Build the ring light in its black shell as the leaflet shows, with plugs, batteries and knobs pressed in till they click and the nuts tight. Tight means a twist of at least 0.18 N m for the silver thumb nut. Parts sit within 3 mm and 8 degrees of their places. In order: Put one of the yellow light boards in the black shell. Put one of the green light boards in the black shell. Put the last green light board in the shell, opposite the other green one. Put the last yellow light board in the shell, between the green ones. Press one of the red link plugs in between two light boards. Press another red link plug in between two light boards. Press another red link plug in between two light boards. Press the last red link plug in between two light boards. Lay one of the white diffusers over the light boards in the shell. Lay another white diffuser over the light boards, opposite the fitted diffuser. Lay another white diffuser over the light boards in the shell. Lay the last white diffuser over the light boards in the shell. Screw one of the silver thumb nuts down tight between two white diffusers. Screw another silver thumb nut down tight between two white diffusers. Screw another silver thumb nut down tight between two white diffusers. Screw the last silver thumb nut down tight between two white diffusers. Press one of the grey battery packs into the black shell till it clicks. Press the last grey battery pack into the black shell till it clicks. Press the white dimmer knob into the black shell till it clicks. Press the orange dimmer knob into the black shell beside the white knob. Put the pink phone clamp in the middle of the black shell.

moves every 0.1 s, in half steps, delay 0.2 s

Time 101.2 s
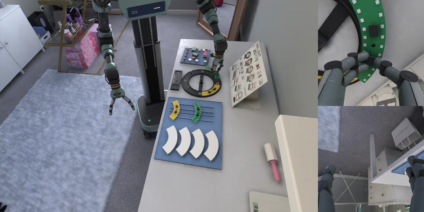C550 R418743447513583446597500523126t500425646i512574647m488574647e391683555 L589759544502600503586497550007t500513645i512488646m488488646e570661609

hold
L496496500
L490492497498498499500
L473492488500496496500
L458496477500494491500
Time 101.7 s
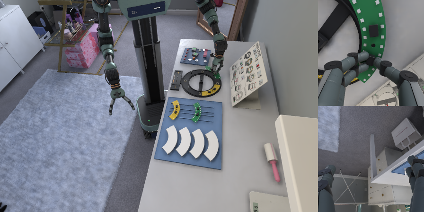C550 R418743447513583446597500523126t500425646i512574647m488574647e391683555 L588759543503600502586497551007t500513645i512488646m488488646e570661609

L459498475500496491500
L469496481500496496500
L483496489499498497500
hold
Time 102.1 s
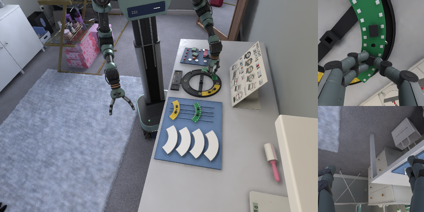C550 R418743447513583446597500523126t500425646i512574647m488574647e391683555 L581758538508600503584492554007t500513645i512488646m488488646e562667608

L501500503500500500500
hold
hold
L506498506499498502500
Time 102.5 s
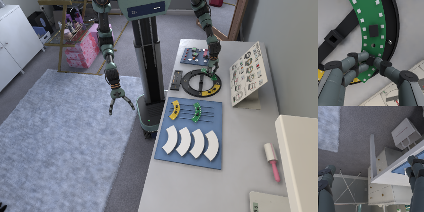C550 R418743447513583446597500523126t500425646i512574647m488574647e391683555 L580758538508600503584492554007t500513645i512488646m488488646e561668608

L514500512498498504500
L525502518499496506500
L530504521498496508500
L530506521498496508500
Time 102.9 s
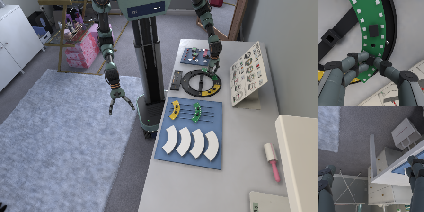C550 R418743447513583446597500523126t500425646i512574647m488574647e391683555 L583759540505600502583494555007t500513645i512488646m488488646e565665608

L526508519499496506500
L517508514500498504500
L510506507
L503502504
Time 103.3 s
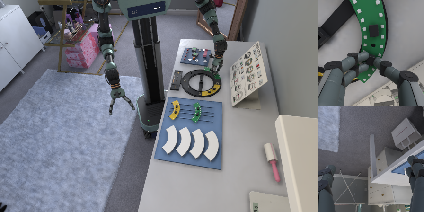C550 R418743447513583446597500523126t500425646i512574647m488574647e391683555 L589761544500600501582499557007t500513645i512488646m488488646e570662608

L499500502
hold
hold
hold
L497500501500498500500
